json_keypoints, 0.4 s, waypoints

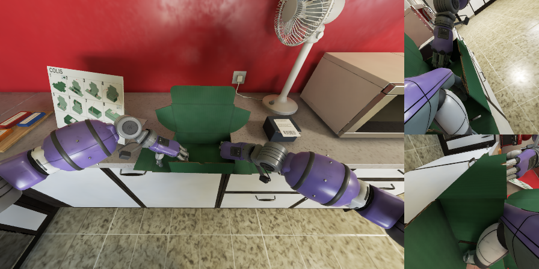R 497 -113 908, 72 -7 -69, 8 100 -2, 0, tips 13 33 125, 20 45 124, 4 48 123, -13 47 121. L 422 119 916, 0 0 -100, -7 100 0, 75, tips 16 -1 124, 21 -91 126, 4 -92 125, -12 -92 122. Base. Head 0 46. Camera 131 0 1386, 69 0 -72, 0 -100 0
{"right": {"points": [410.3, -104.8, 990.1, 496.4, -122.8, 907.8, 497.9, -102.8, 907.5], "thumb": [13.1, 32.8, 124.9], "index": [19.8, 44.9, 123.7], "middle": [4.0, 47.8, 123.3], "ring": [-12.6, 47.5, 121.3]}, "left": {"points": [422.8, 118.7, 1035.5, 418.9, 166.3, 915.6, 425.7, 71.4, 915.4], "thumb": [15.5, -1.4, 124.1], "index": [20.9, -91.3, 125.6], "middle": [4.1, -91.9, 125.1], "ring": [-12.3, -92.3, 121.9]}, "base": [0.0, 0.0, 0.000], "head": [0.000, 0.805]}

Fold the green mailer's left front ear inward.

{"right": {"points": [409.7, -106.3, 977.5, 496.4, -125.1, 896.0, 497.9, -105.1, 895.6], "thumb": [16.4, 52.2, 118.7], "index": [20.2, 39.3, 121.5], "middle": [4.5, 46.9, 123.0], "ring": [-11.9, 45.9, 120.3]}, "left": {"points": [412.2, 111.0, 1034.4, 407.8, 158.4, 914.5, 415.3, 63.6, 914.4], "thumb": [15.4, -1.3, 124.1], "index": [21.1, -92.0, 125.3], "middle": [4.0, -91.9, 125.1], "ring": [-12.3, -92.2, 122.0]}, "base": [-0.1, 0.0, 0.001]}
